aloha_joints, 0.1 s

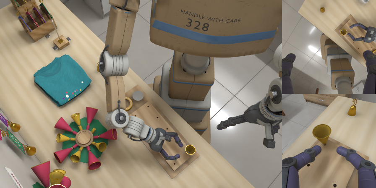R joints 24 12 -26 52 -60 -7 88, 390 -52 73, 15 80 -58, 97 -25 -9, 28, tips 0 -23 146, 0 22 146. L joints 124 2 -110 83 -76 36 -101, 399 92 426, 0 0 -100, 0 -100 0, 126, tips 0 75 146, 0 -74 147. Torso joints 633. Base. Camera 658 -201 1130, -43 -2 -90, -9 100 2
[2.166, 0.035, -1.917, 1.445, -1.333, 0.624, -1.761, 1.00, 0.000, 0.075, 0.146, 0.000, -0.074, 0.147, 0.421, 0.215, -0.455, 0.910, -1.043, -0.128, 1.542, 0.23, 0.000, -0.023, 0.146, 0.000, 0.022, 0.146, 0.633, 0.000, 0.000, 0.000]

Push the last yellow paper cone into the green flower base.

[2.166, 0.035, -1.917, 1.444, -1.333, 0.625, -1.762, 1.00, 0.000, 0.075, 0.146, 0.000, -0.074, 0.147, 0.411, 0.197, -0.490, 0.917, -1.006, -0.123, 1.467, 0.23, 0.000, -0.023, 0.146, 0.000, 0.023, 0.146, 0.633, 0.000, 0.000, 0.000]
